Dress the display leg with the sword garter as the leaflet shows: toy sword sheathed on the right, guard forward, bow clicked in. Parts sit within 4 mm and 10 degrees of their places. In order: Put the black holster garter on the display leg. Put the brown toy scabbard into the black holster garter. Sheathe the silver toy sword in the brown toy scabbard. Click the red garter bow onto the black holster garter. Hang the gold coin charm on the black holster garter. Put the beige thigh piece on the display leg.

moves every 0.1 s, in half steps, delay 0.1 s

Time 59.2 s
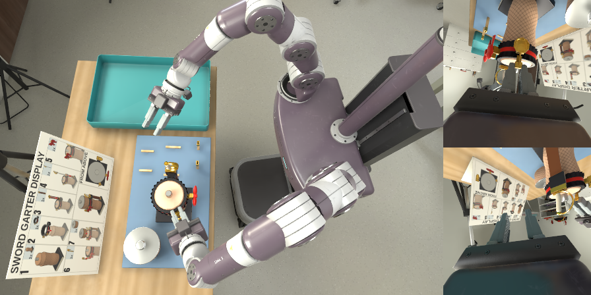C570 R458717341453558433582500442035e533633385 L481726282466563570411501455013e545643266

hold
hold
L501504502
L501510502503500501500
L501514502
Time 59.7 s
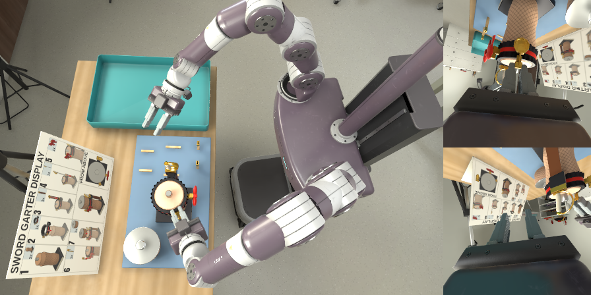C570 R458717341453558433582500442035e533633385 L480727282466562570411501455013e544643266

L501514502
L503516501
L503516501
hold
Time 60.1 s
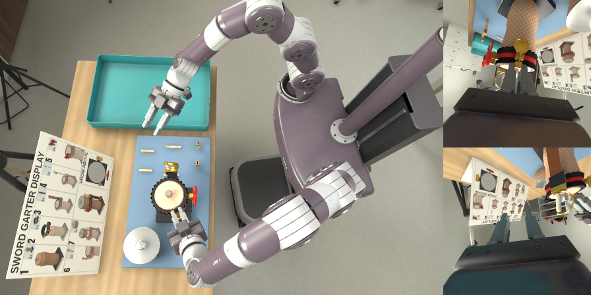C570 R458717341453558433582500442035e533633385 L480731282466562571410501455013e542646265

hold
hold
L501498502500502500519
hold
L503500501500500500500
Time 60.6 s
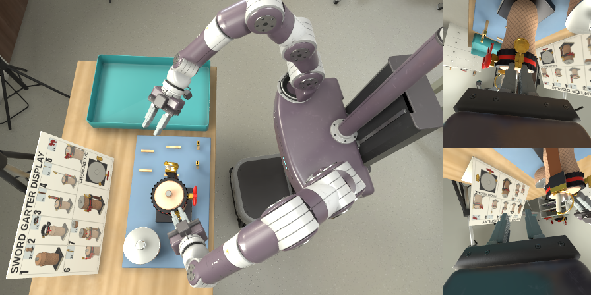C570 R458717341453558433582500442035e533633385 L480731282466562571410501456032e542646265

hold
L503498501
hold
hold
L505488493
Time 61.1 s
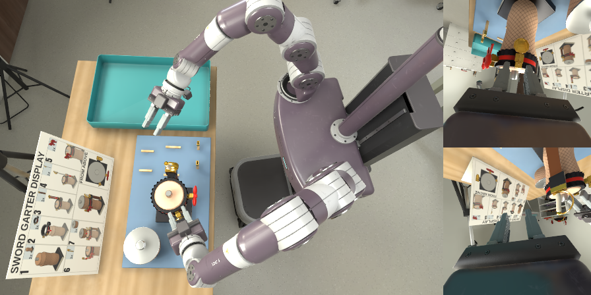C570 R458717341453558433582500442035e533633385 L480731282466562571410501456032e542646265

L508478482500498500524
L508474468500492500500
L503482455501486502500
L484506441502478504500
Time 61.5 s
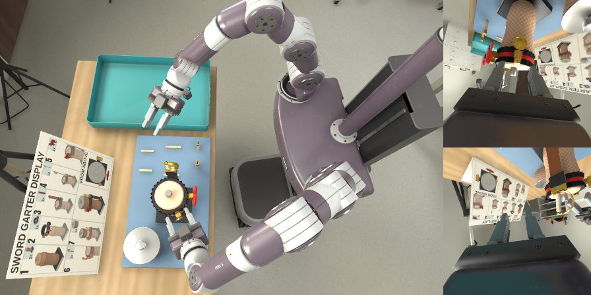C570 R458717341453558433582500442035e533633385 L481727277463562569412501452056e545644263

L462532434504474503500
L447550440504474503500
L438560452502476504500
L436564462502478504500
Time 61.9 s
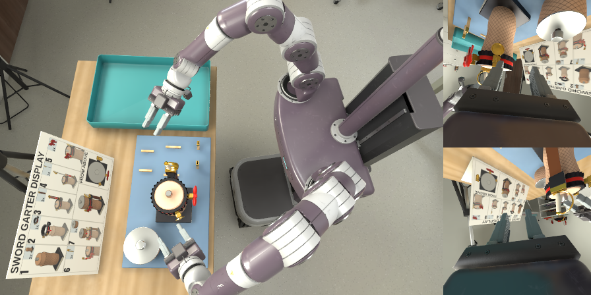C570 R458717341453558434582500442035e533633385 L472735263450559563422501438056e541655256

L437562468501480502500
L443556474501482502500
L451548476499484503500
L464536483499488503500
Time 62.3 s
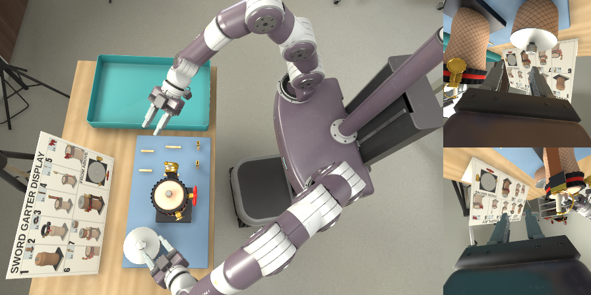C570 R458717341453558434582500442035e533633385 L459748257442558557431501428056e534669253

L477522492501492502500
L488510499
hold
L501498502498498501500
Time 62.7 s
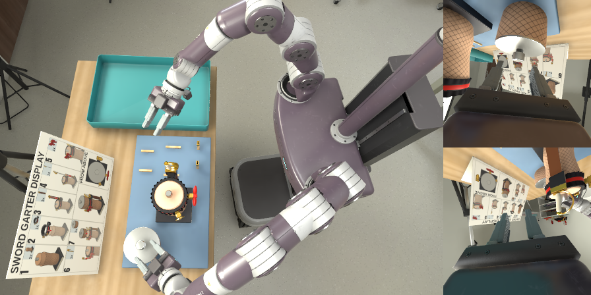C570 R458717341453558433582500442035e533633385 L454753255439557555434501425056e533674252

hold
hold
L496508505
L488518511
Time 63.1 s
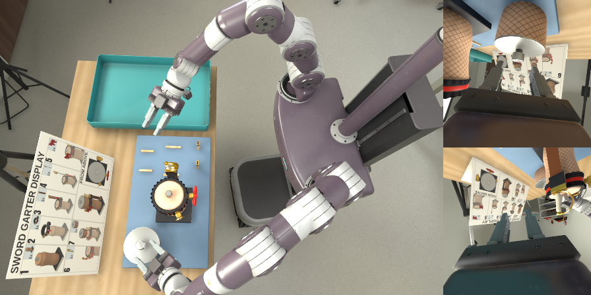C570 R458717341453558433582500442035e533633385 L454753255438557554434501425056e532674252

L481528519
L477534524
L479528520
L485516515
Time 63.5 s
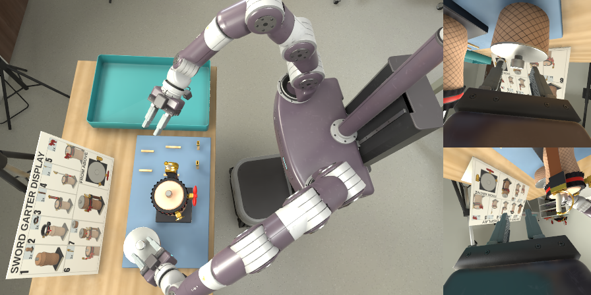C570 R458717341453558434582500442035e533633385 L449760259439557554434501425056e529681254

L494506510
hold
hold
hold
